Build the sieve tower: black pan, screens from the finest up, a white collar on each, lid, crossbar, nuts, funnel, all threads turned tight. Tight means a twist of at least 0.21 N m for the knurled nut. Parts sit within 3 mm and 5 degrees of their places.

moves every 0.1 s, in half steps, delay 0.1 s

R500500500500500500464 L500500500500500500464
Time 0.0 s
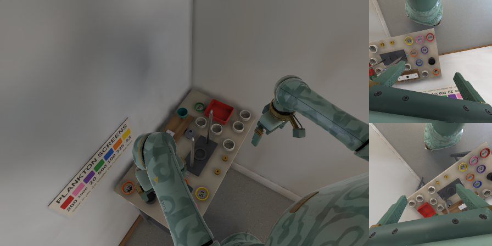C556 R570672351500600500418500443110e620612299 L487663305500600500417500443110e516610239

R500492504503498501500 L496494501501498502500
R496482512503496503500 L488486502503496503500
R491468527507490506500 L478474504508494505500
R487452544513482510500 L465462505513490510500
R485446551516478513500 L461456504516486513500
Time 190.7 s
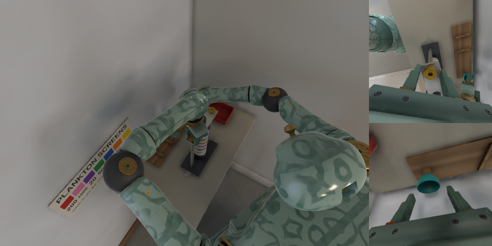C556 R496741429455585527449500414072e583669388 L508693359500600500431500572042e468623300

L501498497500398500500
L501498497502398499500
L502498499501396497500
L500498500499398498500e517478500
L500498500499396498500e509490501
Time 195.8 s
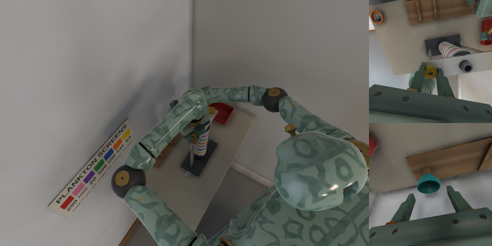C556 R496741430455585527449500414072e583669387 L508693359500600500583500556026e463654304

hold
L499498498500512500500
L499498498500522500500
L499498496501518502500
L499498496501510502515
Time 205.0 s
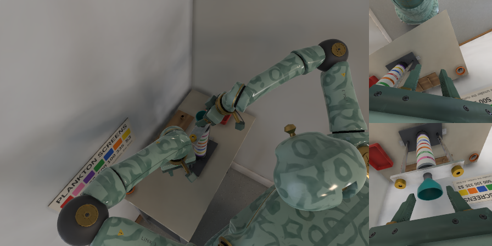C556 R516677377455585527449500414070e608615386 L495698328500600500405500468042e452620273

R510408513502498499500
R523418521
R536440531
R545462538
R544476530
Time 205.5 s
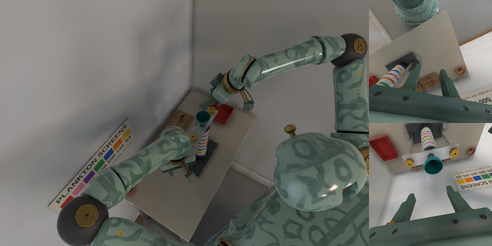C556 R522656383455585527450501414070e619611384 L495698328500600500405500468042e452620273

R542484520500502500500
R545498532
R547512548
R537518550
R522514539
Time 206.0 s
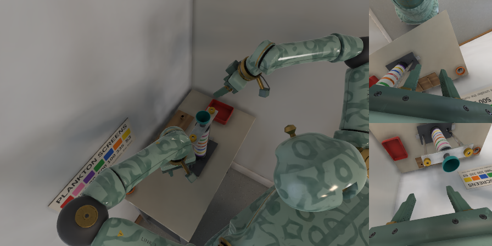C556 R534656393455585527449500414070e631617387 L495698328500600500405500468042e452620273

R509506518
hold
hold
hold
hold
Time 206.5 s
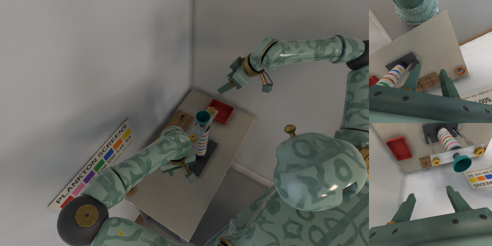C556 R536657397455585527449500414070e632618387 L495697328500600500405500468042e452620273

hold
hold
hold
hold
hold
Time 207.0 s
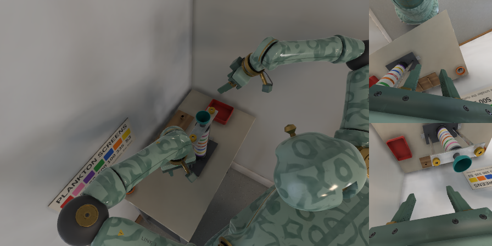C556 R536657397455585527449500414070e632618387 L495698328500600500405500468042e452620273

done
